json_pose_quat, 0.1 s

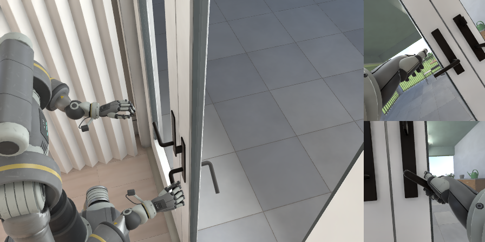R 485 -68 874, 67 60 -44, 73 -40 56, 0, tips 46 84 66, 19 46 74, 4 42 63, -10 44 65, -26 51 69. L 377 216 975, 66 -24 -71, -73 2 -68, 0, tips 54 -80 67, 20 -68 88, 4 -70 93, -11 -66 89, -27 -57 77. Camera 326 -725 2103, 17 60 -78, 96 -28 -1
{"right": {"position": [0.485, -0.068, 0.874], "rotation": [0.015, -0.648, -0.548, -0.529], "gripper": 0.000, "thumb": [0.046, 0.084, 0.066], "index": [0.019, 0.046, 0.074], "middle": [0.004, 0.042, 0.063], "ring": [-0.010, 0.044, 0.065], "little": [-0.026, 0.051, 0.069]}, "left": {"position": [0.377, 0.216, 0.975], "rotation": [0.179, -0.613, 0.693, -0.335], "gripper": 0.000, "thumb": [0.054, -0.080, 0.067], "index": [0.020, -0.068, 0.088], "middle": [0.004, -0.070, 0.093], "ring": [-0.011, -0.066, 0.089], "little": [-0.027, -0.057, 0.077]}}

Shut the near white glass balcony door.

{"right": {"position": [0.478, -0.067, 0.875], "rotation": [0.010, -0.645, -0.556, -0.525], "thumb": [0.045, 0.084, 0.066], "index": [0.019, 0.044, 0.071], "middle": [0.004, 0.042, 0.061], "ring": [-0.010, 0.043, 0.062], "little": [-0.026, 0.050, 0.069]}, "left": {"thumb": [0.053, -0.081, 0.067], "middle": [0.004, -0.071, 0.094]}}
